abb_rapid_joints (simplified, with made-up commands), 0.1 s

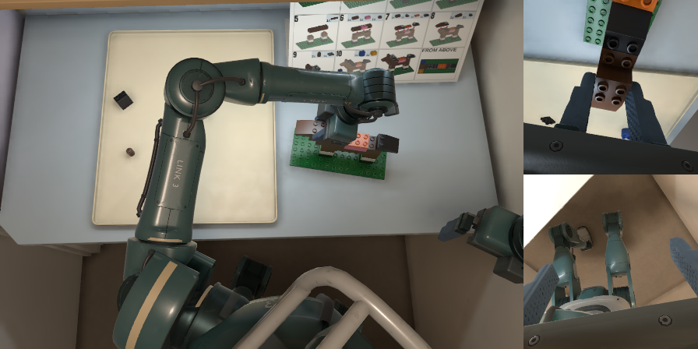R joints -20 140 57 112 -37 92 -123, 315 -170 376, 0 0 -100, 0 -100 0, 110. L joints 106 19 -112 85 -77 95 -11, 478 133 143, -9 32 -94, -95 -30 -1, 31. Torso joints 314. Base. Camera 112 84 1028, 24 12 -96, 45 -89 0
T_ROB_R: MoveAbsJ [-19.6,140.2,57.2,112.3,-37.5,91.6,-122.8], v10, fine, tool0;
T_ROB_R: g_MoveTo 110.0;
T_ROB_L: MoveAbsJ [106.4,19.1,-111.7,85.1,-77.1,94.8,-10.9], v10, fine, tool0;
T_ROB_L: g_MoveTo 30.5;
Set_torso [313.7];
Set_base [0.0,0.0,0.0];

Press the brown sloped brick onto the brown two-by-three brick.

T_ROB_R: MoveAbsJ [-19.6,140.2,57.2,112.1,-37.4,91.7,-122.8], v10, fine, tool0;
T_ROB_L: MoveAbsJ [106.3,19.0,-111.7,84.8,-76.8,94.9,-11.1], v20, fine, tool0;
T_ROB_L: g_MoveTo 19.5;
